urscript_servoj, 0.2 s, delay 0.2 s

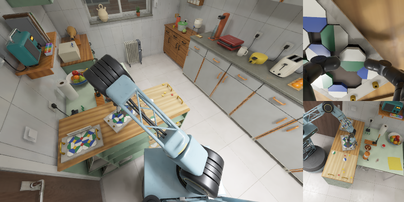R joints -54 55 -21 92 28 38 19, 612 469 43, 0 0 -100, 100 1 0, 43, tips 0 -37 158, 30 105 171, 0 30 160, -30 105 171. Torso joints 623. Base. Camera 15 201 908, 62 -3 -79, -4 -100 0
servoj([-0.9497, 0.9540, -0.3579, 1.6111, 0.4869, 0.6634, 0.3353])
rq_move(183)
set_thumb([0.000, -0.037, 0.158])
set_index([0.030, 0.105, 0.171])
set_middle([0.000, 0.030, 0.160])
set_ring([-0.030, 0.105, 0.171])
set_torso([0.623])
set_base([0.000, 0.000, 0.0000])

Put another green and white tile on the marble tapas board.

servoj([-0.9465, 0.9627, -0.3530, 1.6050, 0.4850, 0.6597, 0.3294])
rq_move(208)
set_thumb([0.000, -0.035, 0.157])
set_index([0.030, 0.107, 0.170])
set_middle([0.000, 0.027, 0.158])
set_ring([-0.030, 0.107, 0.170])
set_base([0.000, 0.000, -0.0002])
